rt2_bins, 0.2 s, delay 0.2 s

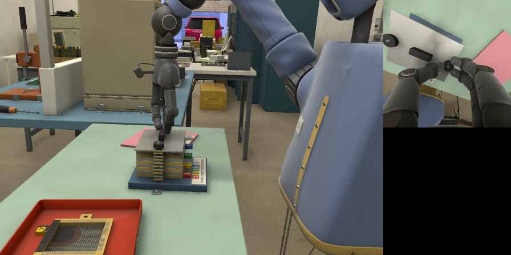R 519 -52 122, 1 0 -100, 33 -94 0, 13, tips 0 -19 176, 15 17 178, -15 18 177. Base. Camera 455 829 379, -1 -96 -29, -100 0 3

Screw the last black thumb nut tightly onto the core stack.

0 128 127 128 130 128 57 254 128 127 128 128 128 128 128 129 129 128 128 128
